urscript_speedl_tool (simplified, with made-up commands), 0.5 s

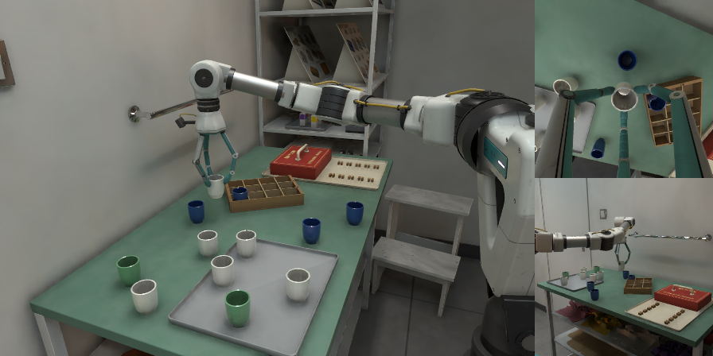R -162 411 1019, 0 100 0, 55 0 83, 41, tips 0 -25 199, 24 14 199, -25 14 199. Base. Camera 548, -1 37 93, 100 3 0

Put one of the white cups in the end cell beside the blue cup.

speedl(in_tool([0.060, 0.219, 0.011, 0.00, 0.00, 0.00]), a=5)
rq_move(216)
set_thumb([0.000, 0.000, 0.000])
set_index([0.000, 0.004, 0.000])
set_middle([0.002, 0.002, 0.000])
set_base([0.000, 0.000, 0.000])
